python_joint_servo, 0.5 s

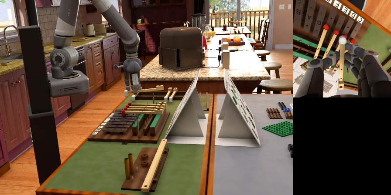R joints 35 9 15 137 -9 40 -112, 397 -112 174, 2 5 -100, 16 99 5, 10, tips 0 -18 176, 30 15 178, 0 16 178, -30 16 178. Torso joints 788. Base. Camera -164 -1785 627, 34 90 -27, 93 -37 -6
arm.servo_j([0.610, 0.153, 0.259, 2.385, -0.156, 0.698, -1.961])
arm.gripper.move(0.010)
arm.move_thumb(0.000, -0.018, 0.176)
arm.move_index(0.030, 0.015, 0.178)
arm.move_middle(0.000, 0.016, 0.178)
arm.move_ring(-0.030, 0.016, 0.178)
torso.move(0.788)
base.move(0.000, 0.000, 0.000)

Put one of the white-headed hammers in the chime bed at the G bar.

arm.servo_j([0.771, 0.175, 0.113, 2.425, -0.083, 0.619, -1.949])
arm.gripper.move(0.000)
arm.move_thumb(0.000, -0.011, 0.174)
arm.move_index(0.030, 0.012, 0.178)
arm.move_middle(0.000, 0.013, 0.177)
arm.move_ring(-0.030, 0.013, 0.177)
